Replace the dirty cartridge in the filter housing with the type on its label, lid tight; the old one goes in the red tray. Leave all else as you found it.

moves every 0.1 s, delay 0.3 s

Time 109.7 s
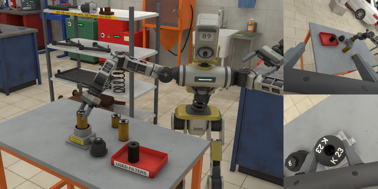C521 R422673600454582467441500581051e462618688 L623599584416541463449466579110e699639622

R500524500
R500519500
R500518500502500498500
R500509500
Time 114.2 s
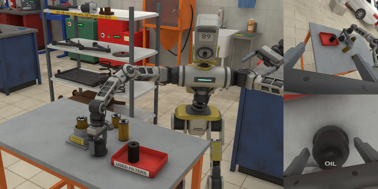C521 R447699573500600500458500409100e478621635 L623598584416541463449466579110e699639622

R500500500500500500460
R500500500500500500460
R500500500500500500460
R500500500500500500490
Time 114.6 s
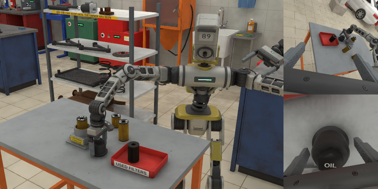C521 R447699574500600500458500409095e478621635 L623599584416541463449466579110e699639622

R500496500500499500490
R500485500500496500490
R499470500500490500500
R499453501500482500500
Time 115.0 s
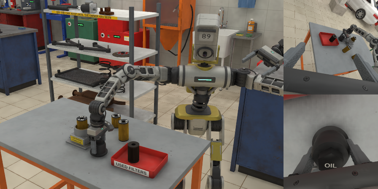C521 R447698574500600500458500409068e478621635 L623599584416541463449466579110e699639622

R497442503500476500500
R492440509500473500500
R485446518500473500500
R475458531501473500500
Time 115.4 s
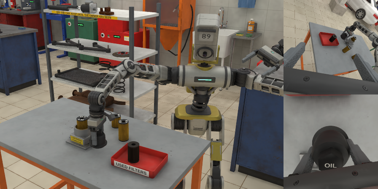C521 R446680574500600500481500402068e478613638 L623598584416541463449466579110e699639622

R466472540501473500500
R462489544500473500500
R464500542500475500500
R471504534501480500500
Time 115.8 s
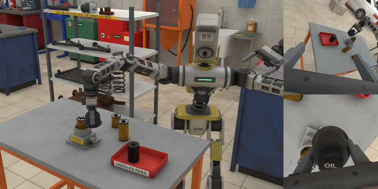C521 R439663584500600500517500401068e476608644 L623599584416541463449466579110e699639622

R480504523501486500500
R491502511500493501500
hold
R501499500500500500500
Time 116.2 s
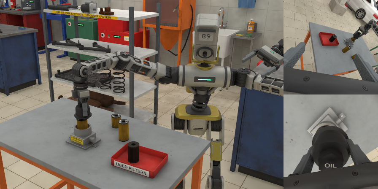C521 R424662601501600500549500413068e469610657 L623598584416541463449466579110e699639622

hold
R500500499
hold
hold
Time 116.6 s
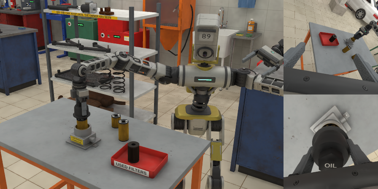C521 R423663602500600500551500414068e468610658 L623599584416541463449466579110e699639622

R500507500
R500516500
R500525501
R500528500
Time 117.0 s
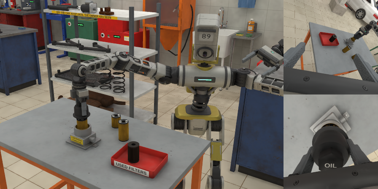C521 R423664601500600500551500414068e468610658 L623598584416541463449466579110e699639622

R500524500
R500518500500502500500
R501510500500515500500
R500503500500530500500
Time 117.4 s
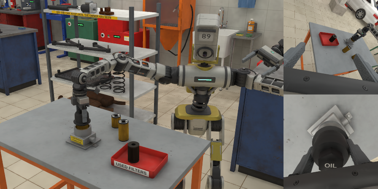C521 R423674602500600500551500414068e467614659 L623598584416541463449466579110e699639622

R500502500500545500500
R500502500500556500500
R500502500500561500500
R500502500500561500500
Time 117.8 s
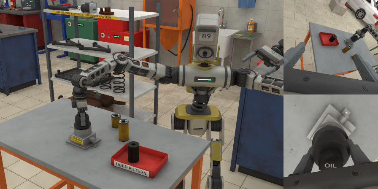C521 R423676602500600500513500401068e467614659 L623599584416541463449466579110e699639622

R500502500500561500500
R500502500500561500500
R500502500500562500500
R500502500500562500500
